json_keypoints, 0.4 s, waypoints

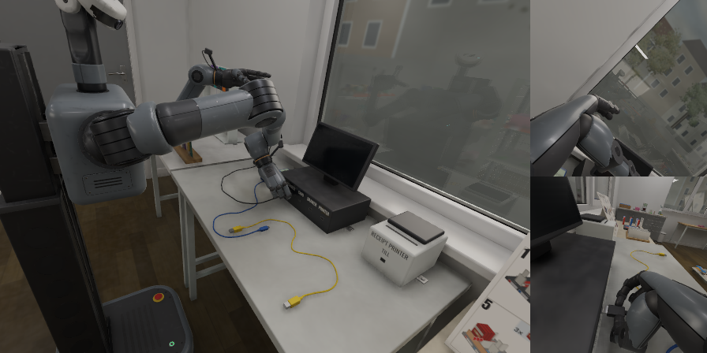R 580 -145 835, 42 -8 -91, -26 -97 -4, 4, tips 16 31 107, 25 58 109, 6 45 63, -14 43 56. L 560 74 1212, 35 -93 -9, -94 -35 -5, 96, tips 17 13 122, 29 -106 123, 6 -107 125, -18 -107 121. Base. Camera 51 -782 1316, 51 74 -44, 85 -52 9
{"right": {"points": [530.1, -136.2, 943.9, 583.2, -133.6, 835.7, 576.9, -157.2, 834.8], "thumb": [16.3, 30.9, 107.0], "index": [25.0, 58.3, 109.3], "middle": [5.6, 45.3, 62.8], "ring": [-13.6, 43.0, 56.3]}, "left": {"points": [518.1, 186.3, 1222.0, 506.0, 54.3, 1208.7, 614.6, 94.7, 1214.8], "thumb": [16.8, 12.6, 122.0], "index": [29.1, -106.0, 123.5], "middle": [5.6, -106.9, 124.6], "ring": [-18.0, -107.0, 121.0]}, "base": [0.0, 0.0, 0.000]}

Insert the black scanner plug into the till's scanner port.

{"right": {"points": [535.4, -136.5, 943.8, 588.0, -136.1, 835.5, 582.9, -155.4, 834.8], "thumb": [21.0, 47.9, 99.5], "index": [23.9, 41.2, 97.8], "middle": [5.6, 45.1, 62.4], "ring": [-13.4, 42.5, 56.0]}, "left": {"points": [518.6, 186.3, 1221.7, 506.5, 54.3, 1208.4, 615.1, 94.7, 1214.5]}}
